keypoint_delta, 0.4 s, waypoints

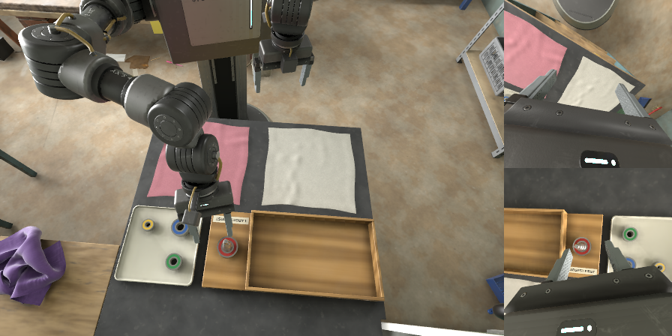R -78 600 145, 9 88 -46, -98 0 -20, 62. L 80 526 515, 0 100 0, 98 0 21, 110. Camera 718, 1 89 46, 100 -1 0

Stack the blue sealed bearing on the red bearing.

R423533531499500500499501502 L499500500500499499500500499
